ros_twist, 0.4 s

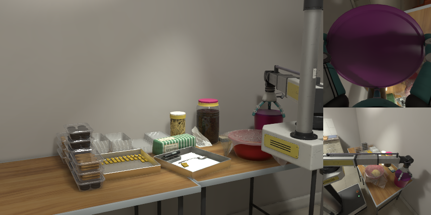R 765 -394 151, 0 0 -100, -73 68 0, 142, tips 0 -104 131, 87 50 134, -88 51 133. Camera -907 1098 614, 90 -40 -19, -41 -91 -1

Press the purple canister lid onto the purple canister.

twist: {linear: {x: 0.006, y: -0.001, z: 0.033}, angular: {x: 0.00, y: 0.00, z: 0.00}}
gripper: {position: 0.142}
thumb: {thumb_x: 0.000, thumb_y: 0.000, thumb_z: 0.000}
index: {index_x: 0.000, index_y: 0.000, index_z: 0.000}
middle: {middle_x: 0.000, middle_y: 0.000, middle_z: 0.000}
